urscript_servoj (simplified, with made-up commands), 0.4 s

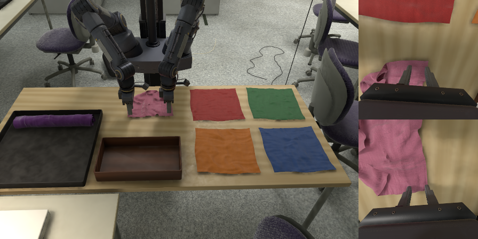R joints -1 55 15 92 -45 48 -45, 499 -99 34, -1 0 -100, 100 0 -1, 35. L joints -15 53 -4 94 -26 40 -56, 491 91 34, 0 1 -100, 100 -1 0, 34. Torso joints 471. Base. Camera 1567 88 927, -74 4 -67, 4 100 1
right: servoj([-0.0185, 0.9524, 0.2569, 1.6122, -0.7820, 0.8352, -0.7832])
right: rq_move(174)
left: servoj([-0.2705, 0.9327, -0.0689, 1.6419, -0.4622, 0.7021, -0.9755])
left: rq_move(175)
set_torso([0.471])
set_base([0.000, 0.000, 0.0000])

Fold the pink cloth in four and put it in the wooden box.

right: servoj([-0.0175, 0.9945, 0.2335, 1.6084, -0.8054, 0.7902, -0.7679])
left: servoj([-0.2629, 0.9799, -0.0794, 1.6359, -0.4734, 0.6564, -0.9656])
set_base([0.000, 0.000, 0.0001])
